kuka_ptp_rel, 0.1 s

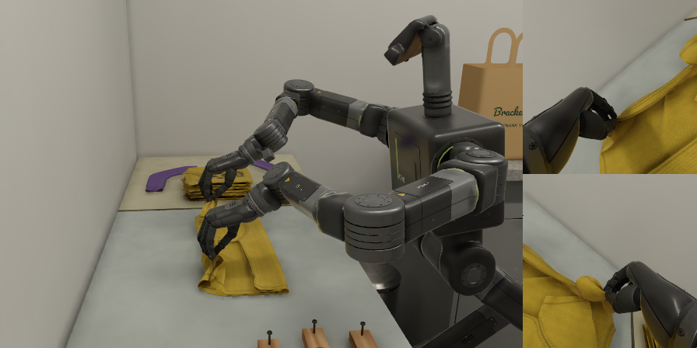R joints 112 44 -107 116 41 -65 84, 574 -145 98, 28 0 -96, 96 6 28, 0, tips 15 49 120, 20 57 126, 4 57 125, -13 51 122, -28 53 109. L joints 96 37 -93 111 35 -73 80, 580 95 64, 26 0 -97, -96 7 -26, 0, tips 16 -44 123, 22 -57 125, 4 -53 124, -13 -51 122, -28 -52 110. Torso joints 190. Base. Camera 607 1147 587, -12 -94 -31, -99 12 1

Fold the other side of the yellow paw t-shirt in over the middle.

R: PTP_REL {A1 -0.60, A2 -0.14, A3 -1.14, A4 1.35, A5 -2.63, A6 -1.36, A7 2.82}
L: PTP_REL {A1 -0.70, A2 0.43, A3 -0.53, A4 1.28, A5 -2.30, A6 -0.09, A7 0.95}
L: GRIP(0.5)
